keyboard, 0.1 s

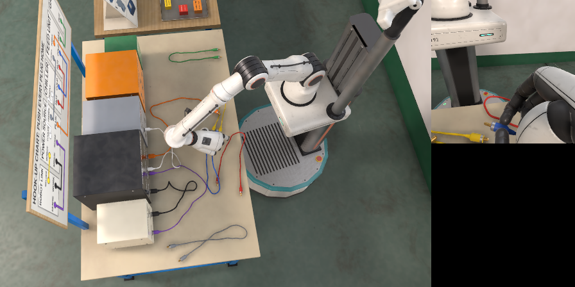R 45 1604 701, 17 85 50, 95 0 -32, 0, tips 24 51 155, 26 80 157, 9 64 89, -14 61 79, -31 60 72. Base. Camera 1683, 2 93 38, 100 -3 0

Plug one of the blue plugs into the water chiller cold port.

> a4 r6 w2 e7 thumb 1 2 -1 index 1 -2 -1
